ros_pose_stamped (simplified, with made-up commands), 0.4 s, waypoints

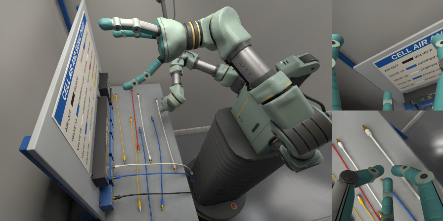R 438 -310 949, 10 -54 -84, -22 81 -55, 15, tips 0 -15 147, 13 8 147, -13 8 146. L 655 40 1535, 98 0 -17, 0 -100 0, 142, tips 0 82 147, 71 -41 147, -71 -41 147. Base. Camera 639 403 1732, -19 -65 -74, -98 20 8
right_pose: {position: {x: 0.4381, y: -0.3104, z: 0.9485}, orientation: {x: -0.121, y: 0.950, z: -0.286, w: 0.016}}
right_gripper: {position: 0.0147}
right_thumb: {thumb_x: 0.0000, thumb_y: -0.0153, thumb_z: 0.1468}
right_index: {index_x: 0.0133, index_y: 0.0080, index_z: 0.1466}
right_middle: {middle_x: -0.0131, middle_y: 0.0077, middle_z: 0.1465}
left_pose: {position: {x: 0.6550, y: 0.0399, z: 1.5353}, orientation: {x: -0.766, y: 0.001, z: -0.642, w: 0.002}}
left_gripper: {position: 0.1421}
left_thumb: {thumb_x: 0.0000, thumb_y: 0.0820, thumb_z: 0.1466}
left_index: {index_x: 0.0711, index_y: -0.0410, index_z: 0.1465}
left_middle: {middle_x: -0.0711, middle_y: -0.0410, middle_z: 0.1465}
base: {forward: 0.0000, left: 0.0000, turn_left: 0.000}

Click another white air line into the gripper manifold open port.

right_pose: {position: {x: 0.4576, y: -0.4071, z: 0.9087}, orientation: {x: -0.018, y: 0.929, z: -0.370, w: 0.008}}
right_gripper: {position: 0.0150}
right_thumb: {thumb_x: 0.0000, thumb_y: -0.0150, thumb_z: 0.1468}
right_index: {index_x: 0.0132, index_y: 0.0082, index_z: 0.1468}
right_middle: {middle_x: -0.0134, middle_y: 0.0080, middle_z: 0.1466}
left_pose: {position: {x: 0.6549, y: 0.0397, z: 1.5354}, orientation: {x: -0.766, y: 0.001, z: -0.642, w: 0.002}}
